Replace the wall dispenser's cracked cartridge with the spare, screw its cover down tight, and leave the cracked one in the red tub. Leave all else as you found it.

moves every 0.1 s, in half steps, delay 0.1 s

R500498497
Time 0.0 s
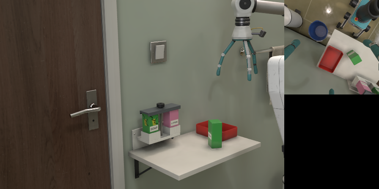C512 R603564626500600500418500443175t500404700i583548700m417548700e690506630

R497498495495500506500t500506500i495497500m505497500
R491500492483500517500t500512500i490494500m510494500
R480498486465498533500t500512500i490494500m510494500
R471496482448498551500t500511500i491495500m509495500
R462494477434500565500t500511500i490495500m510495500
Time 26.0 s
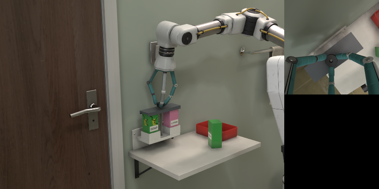C512 R517587602489598515585517451027t500479699i518509699m484509697e611509623

R500498497495550509500t500498500i502501500m499501500
R500498497490582512500t500498500i502501500m499501500e501484493
R498498496486608517500t500496500i503502500m497500500
R498498496485624519500t500497500i502501500m497500500
R499500494485630519500i502501500e500482490
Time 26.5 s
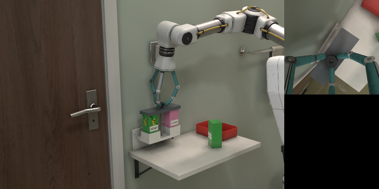C512 R516587602488598515551519416035t500474700i521510699m480511698e611507622

R500498497486632520500i501502500m498501501
R500498497485632521500i501502501m498502502e502476488
R500498497485632521500
R500498497484632520500e500478487
R500498497484632520500i500501500
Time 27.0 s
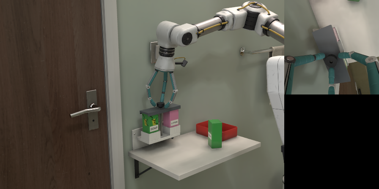C512 R516587602488598515460509409040t500473700i523513700m477513700e611502619

R500498497484632520500e500476484
R500498497484634520500
R500498497484634520500e498472480
R498498496484634520500
R500498497485632521500
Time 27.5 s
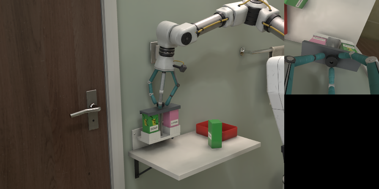C512 R516587602488598515405493471040t500473700i523514700m477513700e611497617

R500498497485632521500e499472479
R500498497485632521500
R500498497484632520500e497468472
R500498497484632520500
R500498497484632520500e495468468
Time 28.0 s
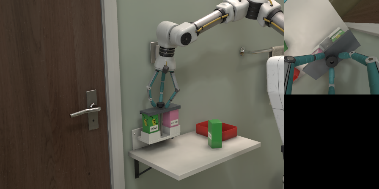C512 R516587602488598515429481568040t500473700i523514700m477513700e611489610

R500498497484632520500
R500498497485632521500e493466461
R500498497485632521500
R500498497485632521500e491464451
R500498497484632520500
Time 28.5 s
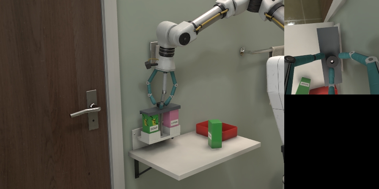C512 R516587602488598515516487598040t500473700i523514700m477513700e610482602

R500496497484634520500e487466446
R500498497485626519500e484466441
R500496497489590514500
R500498497494550508500
hold
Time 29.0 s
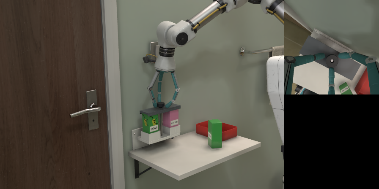C512 R516587602488598515584502554040t500473700i523514700m477513700e608476592

hold
hold
hold
Rt500505500i496497500m505497500
R500496497
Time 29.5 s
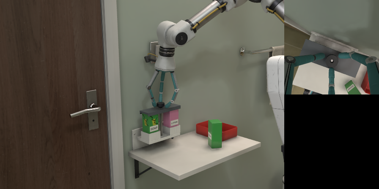C512 R516587602488598515587503550040t500474700i523514700m477513700e608476592

Rt500505500i496497500m505497500
R500496497501496498500t500501500i499500500m501500500
R500498497504476495500t500505499i493496498m507496498
R500498497506450492500t500512496i485492495m515491494
R500498497510416488500t500517494i479488492m521488491e505524538
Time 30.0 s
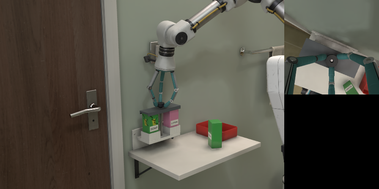C512 R516587602489598515581500559027t500480699i517511699m483509699e608477594

R498498496513392484500
R500498497515376481500i481487492m521490492
R500498497516370480500t500514496e507538552
R500498497516368480500i482485492
R500498497516368480500e504536542
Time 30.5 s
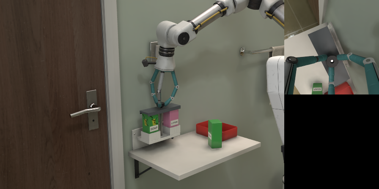C512 R516587602488598515509486599026t500482698i517512699m483509699e610483603

R500498497516368480500
R500498497516368480500
R500498497516366480500e502538535
R500498497516366480500t500513496m523490491
R500498497518366481500
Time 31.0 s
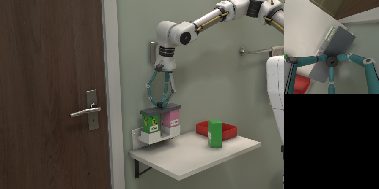C512 R517587602488598514424482562026t500482698i516512699m482509700e612491612

R498498496518368481500e498532524
R498498496518368481500t500512497i484484493m524490490
R498498496519368480500
R498498496519368480500e498530519
R500498497518368478500t500514496i486485494m525491490
